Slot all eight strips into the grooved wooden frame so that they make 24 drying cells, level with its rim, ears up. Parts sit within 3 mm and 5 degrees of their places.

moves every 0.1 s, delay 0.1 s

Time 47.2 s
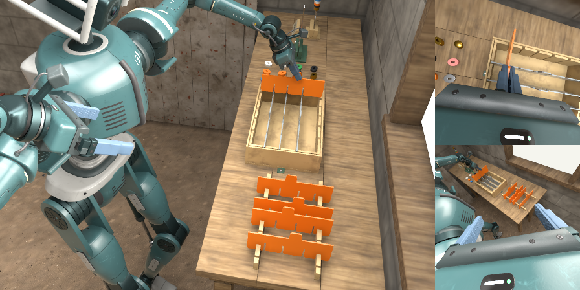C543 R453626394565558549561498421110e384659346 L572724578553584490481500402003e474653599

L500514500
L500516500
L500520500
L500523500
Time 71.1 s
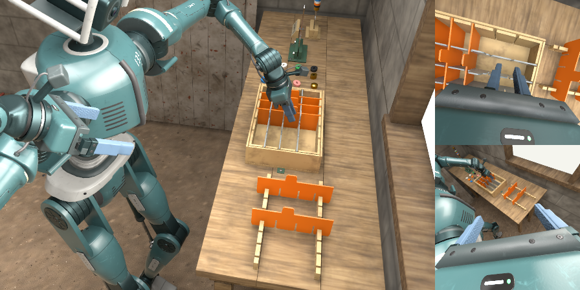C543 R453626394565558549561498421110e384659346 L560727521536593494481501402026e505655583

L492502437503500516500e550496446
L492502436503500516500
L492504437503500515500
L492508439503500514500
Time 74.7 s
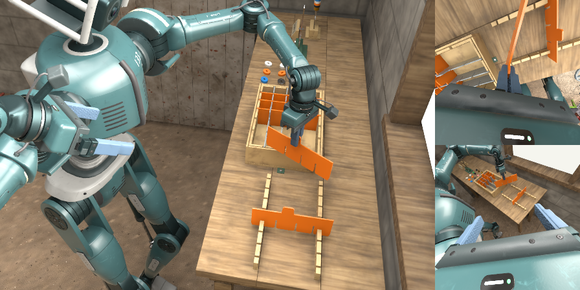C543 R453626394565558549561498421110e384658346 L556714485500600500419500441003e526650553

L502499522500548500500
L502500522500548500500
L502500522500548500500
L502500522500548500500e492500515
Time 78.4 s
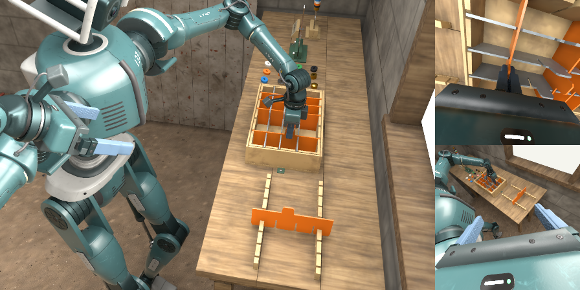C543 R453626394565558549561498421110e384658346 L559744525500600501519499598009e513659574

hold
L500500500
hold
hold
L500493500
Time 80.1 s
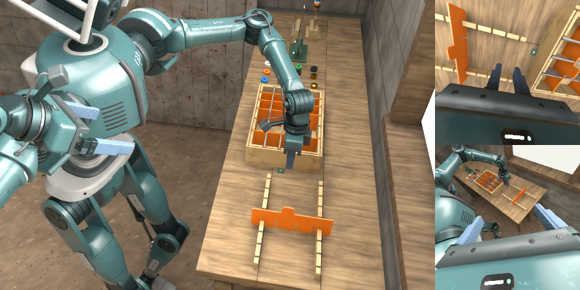C543 R453626394565558549561498421110e384658346 L551728470500600501518499598026e531657536

L491507440e503504445
L492509449e500506451
Re504503499 L495510464
L498507480
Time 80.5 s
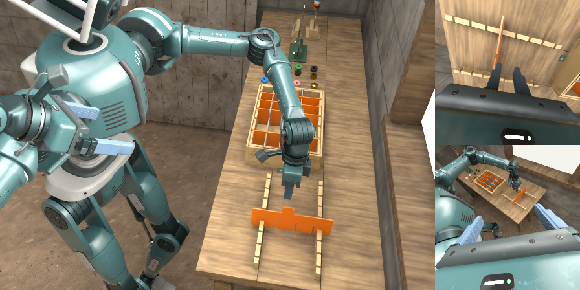C543 R453627394565558549561498421110e384659346 L548732446500600501519499598026e531659515

L499503492
hold
hold
hold
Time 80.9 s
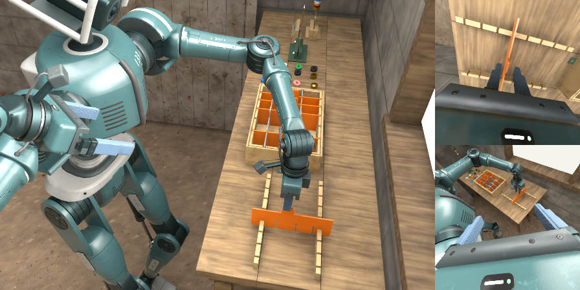C543 R453626394565558549561498421110e385659346 L548733443500600501519499598026e530660513

hold
L502507500
L504514500
L504520500
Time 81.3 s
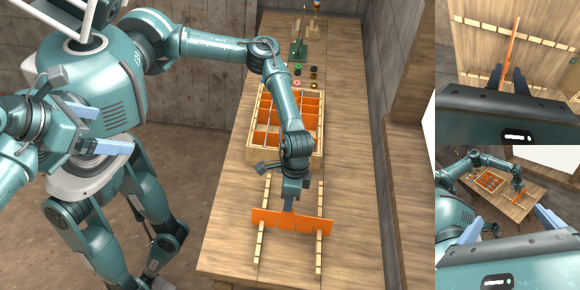C543 R453626394565558549561498421110e385659346 L548736443500600501519499598026e530661512

L502522500499500500490
L501519500
L500514500
L500508499
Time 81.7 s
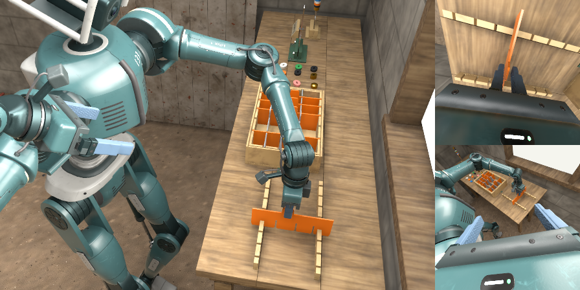C543 R453626394565558549561498421110e385659346 L549744443500600500519500598016e530666511

hold
L500500500
L500500501500500500484
hold
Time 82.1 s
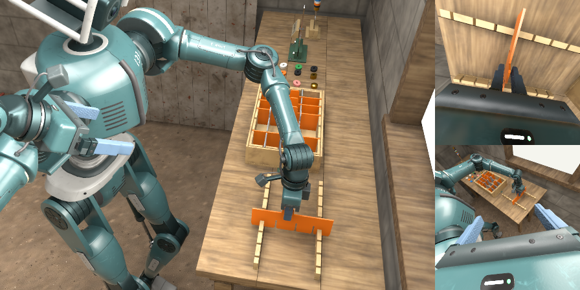C543 R453626394565558549561498421110e385659346 L549745443500600500519500598014e529666511

L500500500
hold
hold
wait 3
L500488500
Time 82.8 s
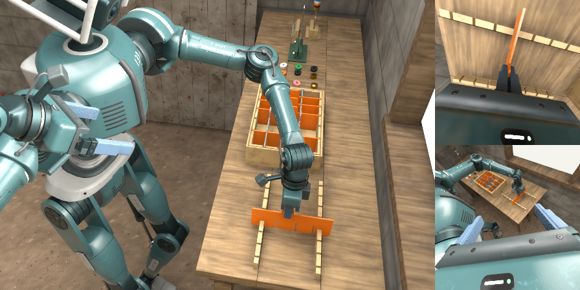C543 R453626394565558549561498421110e385659346 L549745443500600500519500598003e529666511

L500475500
L500461500
L500453502
L502448512501496500500
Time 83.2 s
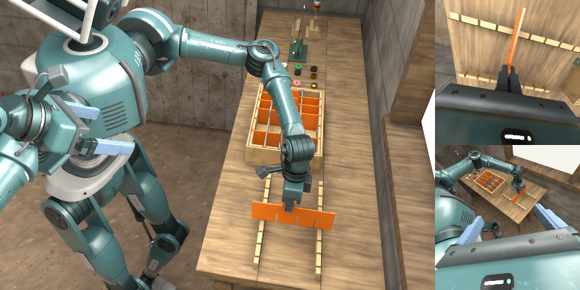C543 R453626394565558549561498421110e385659346 L549732443500600500519500598003e531658514

L503450524501490500500
L505465537500475500500
L507483545500460501500
L507495546500453501500
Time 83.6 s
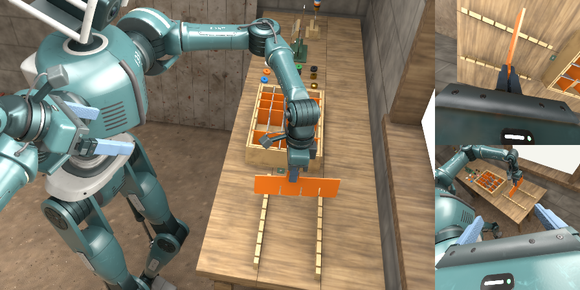C543 R453626394565558549561498421110e385659346 L550714455501600500491500600003e531651529

L507499544500451500500
L506500544501451500500
L506500544500451500500e490497538
L507500544500451500500e488496537
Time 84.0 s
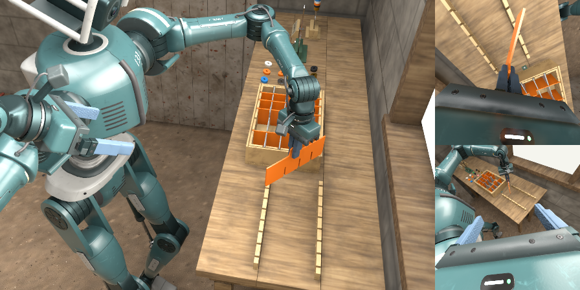C543 R453626394565558549561498421110e385659346 L553714474500600500426500567003e528650547

L507500543500451500500
L506500543500451501500
L506500544500451501500
L507500544501451500500
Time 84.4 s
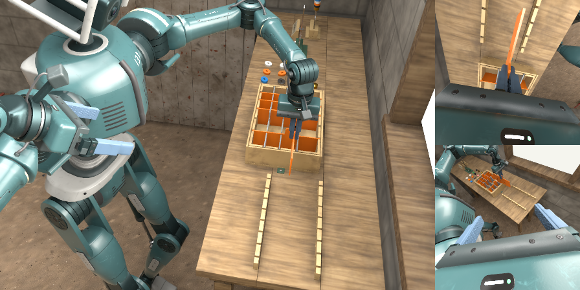C543 R453626394565558549561498421110e385659346 L556714494500600499400500499003e521650562

L507500543501451500500
L506500543500451500500
L506500544500451500500e480500525
L506499545501452500500e480498523
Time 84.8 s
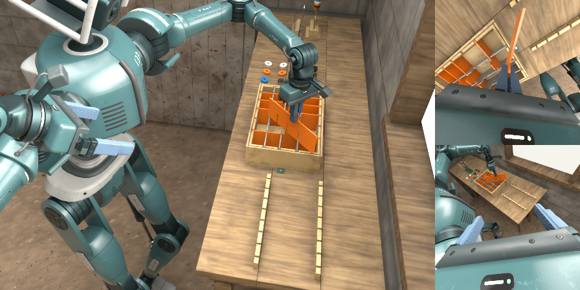C543 R453626394565558549561498421110e385659346 L558714513501600500427500431003e513651574

L507500546501455500500
L508507549500466500500
L507515547500480500500
L505519532500492500500
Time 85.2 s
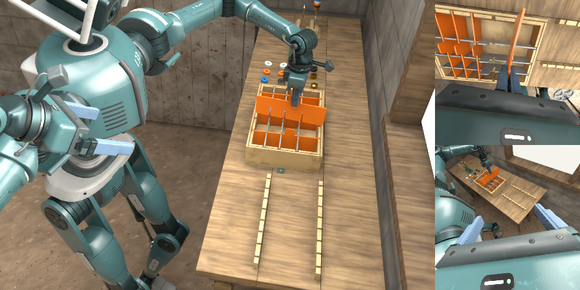C543 R453626394565558549561498421110e385659346 L561716534500600500477500403003e504653583

L502520514500498500500
L501512504
L500504501
hold
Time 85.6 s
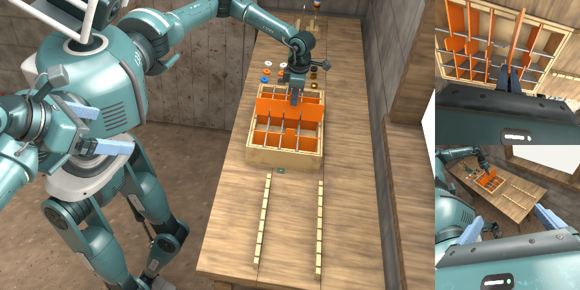C543 R453626394565558549561498421110e385659346 L562722540500600500481501402003e503654584

hold
L500505500
L500510500
L500511500
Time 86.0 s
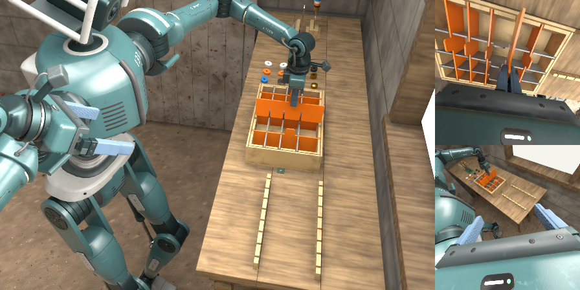C543 R453626394565558549561498421110e385659346 L562725540500600500481500402003e503654584

L500511500
L500513499
L500515500
L500519500
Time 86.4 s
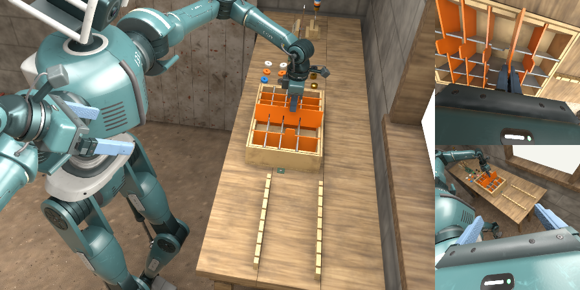C543 R453626394565558549561498421110e385659346 L562730541500600501481501402003e504655583

L500522499
L500524499
L500523500
L500519500
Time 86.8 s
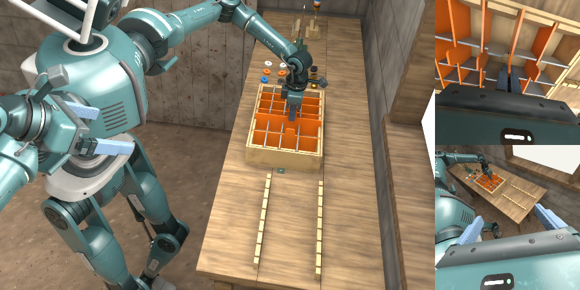C543 R453626394565558549561498421110e385659346 L562741540500600501481501402003e506657581

L500514500
L500507500
hold
hold
L499501500500500500523
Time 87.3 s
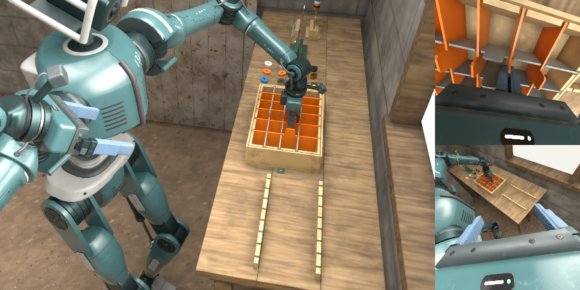C543 R453626394565558549561498421110e385659346 L562744540501600501481501402003e507658580

hold
hold
L500500500
hold
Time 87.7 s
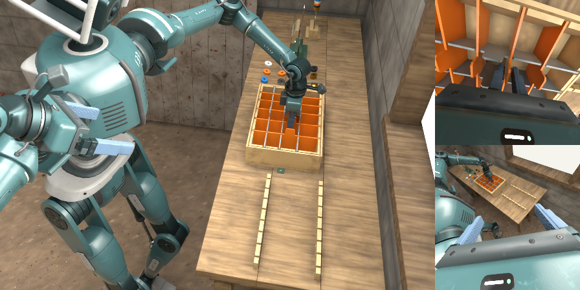C543 R453626394565558549561498421110e385659346 L562744540500600501481501402026e507658580

hold
L500498500
L500488500
L500476500
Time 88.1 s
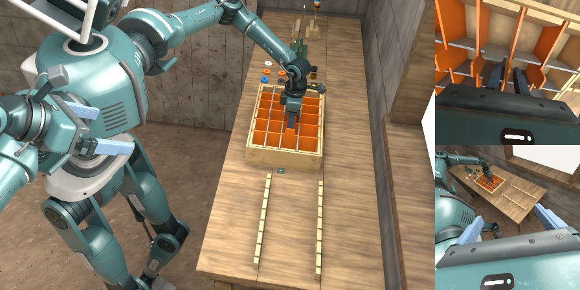C543 R453626394565558549561498421110e385659346 L562742540500600501481501402026e507658581

L500465501499500497500
L498460501499500493500
L496463501498500488500
L494469501497500484500
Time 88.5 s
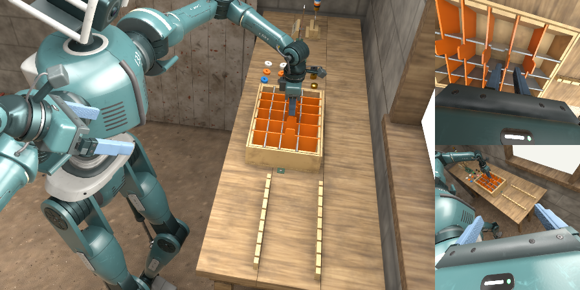C543 R453626394565558549561498421110e385659346 L561727541511599499481501402026e499655587

L493472502496500482500
L491473503496500482500
L490473503496500483500
L490474502497500484500e463506513
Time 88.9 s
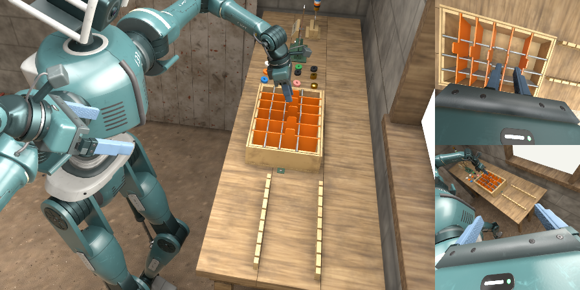C543 R453626394565558549561498421110e385659346 L557714541537593493481500402026e483655596

L490476502498500487500
L490480502498500492500
L494489502
L498497500
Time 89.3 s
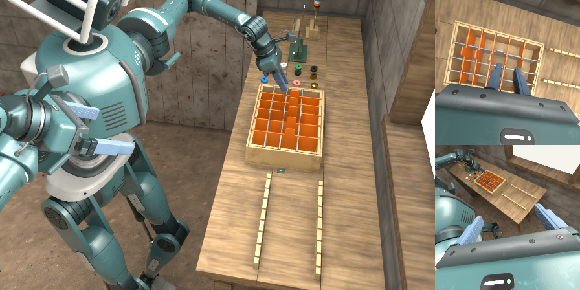C543 R453626394565558549561498421110e385659346 L553706542549586491481500402026e473658599

hold
hold
hold
hold
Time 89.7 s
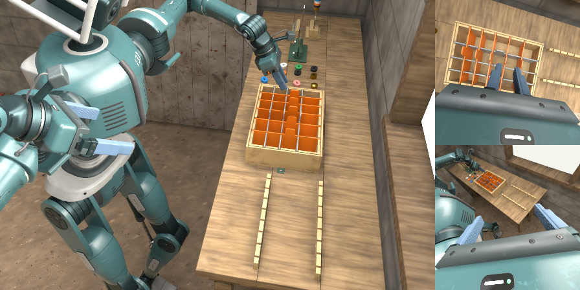C543 R453626394565558549561498421110e385659346 L553706542549587491481500402026e473657599

hold
hold
hold
hold
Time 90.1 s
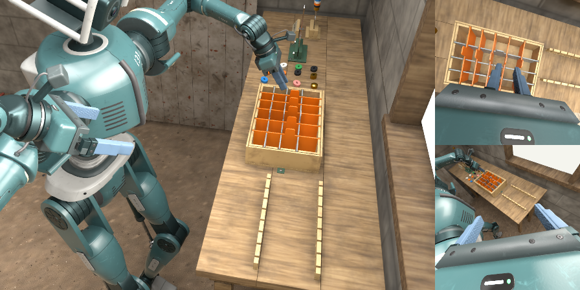C543 R453626394565558549561498421110e385659346 L553706542549587491481500402026e473657599

hold
hold
hold
hold
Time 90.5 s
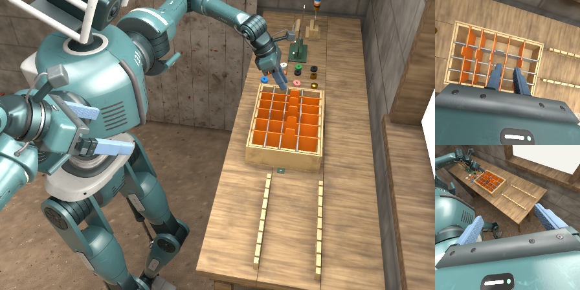C543 R453626394565558549561498421110e385659346 L553706542549587491481500402026e473657599

done
